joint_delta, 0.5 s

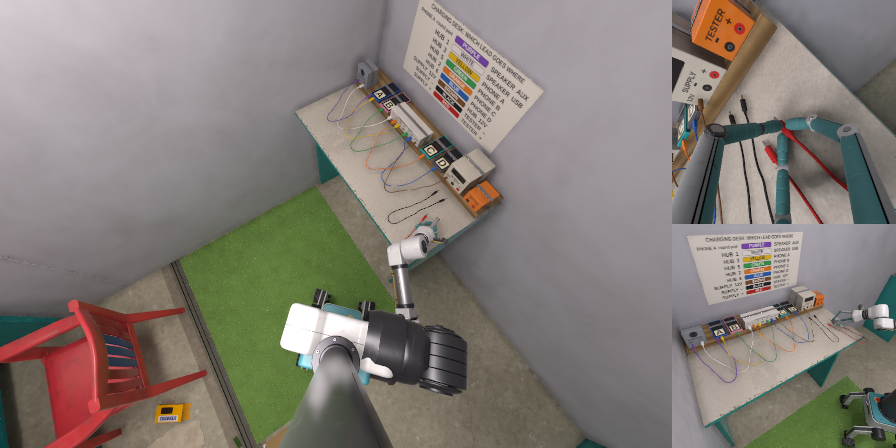R joints -7 10 -17 107 -31 -65 -127, 553 -306 20, 68 -36 -64, -57 30 -77, 8, tips 0 -9 199, 9 4 199, -11 4 199. Torso joints 488. Base. Camera 26 -1 1142, 35 10 -93, 24 -97 -1

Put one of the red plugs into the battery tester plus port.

R506503498525510473486492t500500500i497500499m503500500 B500500500
